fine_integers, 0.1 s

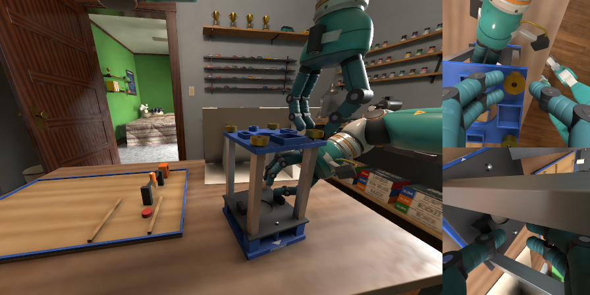R 528 13 98, -23 78 -58, -17 56 81, 22, tips 0 -20 145, 12 19 146, -12 19 146. L 487 -39 250, 0 0 -100, -76 -65 0, 28, tips 0 23 145, 12 -22 146, -12 -22 146. Base. Head 19 17. Camera 195 31 285, 90 32 -30, 33 -94 0
52754,1311,9789,3896,-26553,-13661,2188,0,-2007,14546,1151,1891,14648,-1151,1891,14647,48655,-3916,24957,28487,-13225,25,2755,0,2294,14521,1151,-2179,14608,-1152,-2164,14613,0,0,0,3388,3006

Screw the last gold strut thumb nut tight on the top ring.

52765,1321,9723,3895,-26550,-13664,2485,0,-2241,14607,1152,1880,14620,-1152,1880,14620,48783,-3976,24857,30919,-5537,28,2773,0,2304,14518,1151,-2218,14604,-1152,-2103,14604,-4,9,1,3384,3007
